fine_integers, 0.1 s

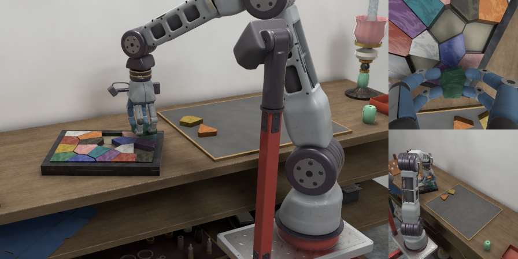R 699 310 58, 0 1 -100, 99 -11 0, 41, tips 19 -28 131, 18 28 130, -18 24 130, -18 -28 130. Camera -587 785 620, 83 -41 -38, -44 -90 1
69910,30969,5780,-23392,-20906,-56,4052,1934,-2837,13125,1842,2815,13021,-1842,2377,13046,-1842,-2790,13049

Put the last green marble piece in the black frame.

70009,32887,5792,-25053,-18915,-64,2606,1842,-1790,12657,2042,1416,12471,-1642,975,12346,-1642,-1490,12449
